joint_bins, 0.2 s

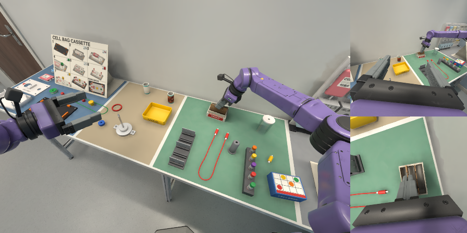R joints 87 46 86 64 84 78 -66, 660 -296 76, 21 32 -92, 84 -54 0, 2. L joints 139 99 46 130 -35 -31 130, 484 212 303, 59 -79 -16, -81 -57 -13, 94. Torso joints 759. Base. Camera 128 -9 623, 66 -8 -75, -11 -99 0

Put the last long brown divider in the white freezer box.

125 128 129 127 130 126 127 0 128 128 128 128 128 128 128 255 128 128 128 128
